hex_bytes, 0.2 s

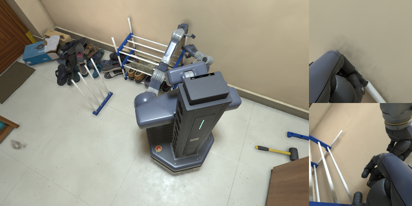R 175 1075 1034, -40 76 51, -46 -65 61, 18, tips 17 24 106, 17 70 107, 6 44 74, -10 40 66, -21 39 60. L 198 996 1161, 22 88 42, -24 47 -85, 0, tips 21 -44 80, 17 -47 124, 6 -44 74, -10 -40 66, -22 -39 60. Base. Camera 1586, -5 88 48, 100 5 0

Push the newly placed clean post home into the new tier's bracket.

800800800800800800CF28008008008008008008008008008008008008008008007F1821847800800800FFF8008008008027F47FC800800800800800800800800800800800800
